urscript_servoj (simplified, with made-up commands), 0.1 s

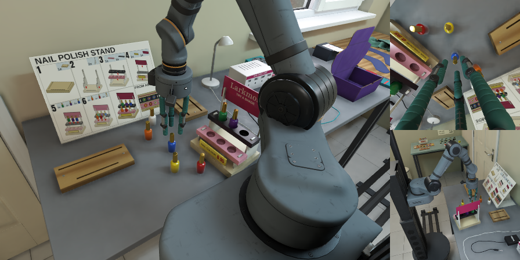R joints 44 -56 33 121 -7 29 -3, 487 -43 99, 1 0 -100, -13 99 0, 38. Torso joints 791. Base. Camera -16 258 582, 61 -47 -64, -56 -82 8
servoj([0.7730, -0.9813, 0.5801, 2.1160, -0.1262, 0.5062, -0.0567])
rq_move(179)
set_torso([0.791])
set_base([0.000, 0.000, 0.0000])

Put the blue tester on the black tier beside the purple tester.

servoj([0.7748, -0.9843, 0.5897, 2.1185, -0.1209, 0.4911, -0.0527])
